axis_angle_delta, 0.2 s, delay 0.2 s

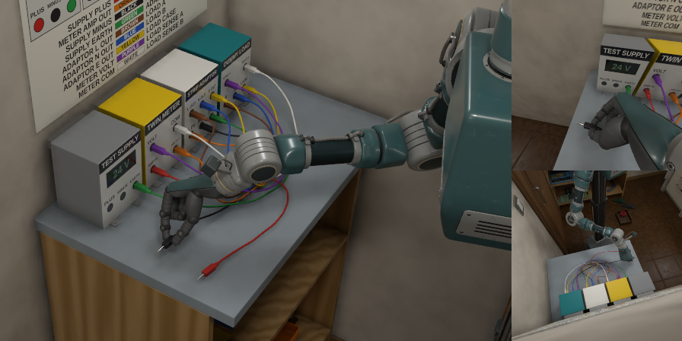R 523 -127 49, 18 48 -86, 89 -45 -6, 0, tips 15 36 124, 17 57 126, 7 44 64, -10 41 58, -21 40 52. Base. Camera 216 921 1104, 12 -76 -63, -98 -20 6

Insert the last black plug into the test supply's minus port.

position: -0.1 -2.3 4.4; rotation: -0.10 0.61 -0.79 25.3; gripper: 0.0; thumb: 0.2 1.4 -0.5; index: 0.2 -1.4 -0.6; middle: 0.0 0.0 -0.1; ring: 0.0 0.1 -0.1; little: 0.0 0.1 -0.1
base: 0.0 0.0 0.0
